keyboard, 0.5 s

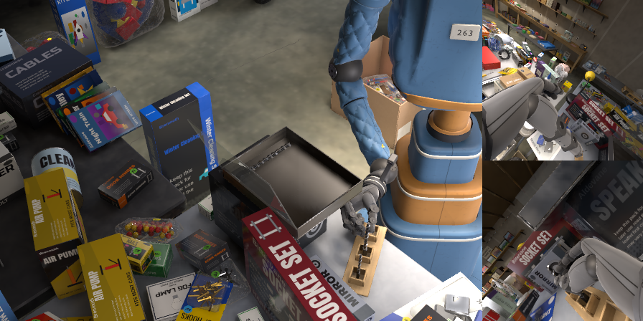R 228 1204 947, 12 3 -99, -99 -7 -12, 5, tips 17 34 123, 24 56 125, 6 54 125, -14 43 57. L 572 790 791, -85 50 13, 6 -16 99, 96, tips 17 13 122, 29 -106 124, 6 -107 125, -18 -107 121. Camera 1311, -4 71 70, 100 6 0

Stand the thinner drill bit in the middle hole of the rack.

R> f6 w1 x5
